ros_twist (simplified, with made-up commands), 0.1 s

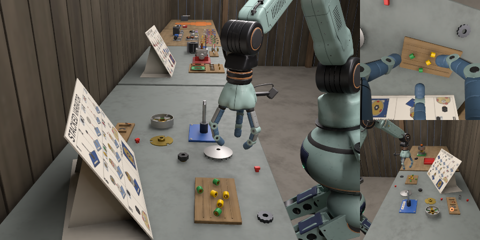R 252 419 155, 0 -1 -100, 4 100 -1, 59, tips 0 -41 147, 31 18 147, -31 18 147. Base. Camera 175 1199 512, 25 -89 -37, -96 -27 0

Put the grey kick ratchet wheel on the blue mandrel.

twist: {linear: {x: -0.165, y: 0.181, z: -0.114}, angular: {x: 0.04, y: 0.02, z: -0.07}}
gripper: {position: 0.047}
thumb: {thumb_x: 0.000, thumb_y: -0.048, thumb_z: -0.010}
index: {index_x: -0.050, index_y: -0.026, index_z: -0.020}
middle: {middle_x: 0.050, middle_y: -0.026, middle_z: -0.020}
cmd_vel: {linear: {x: 0.000, y: 0.000}, angular: {z: 0.00}}
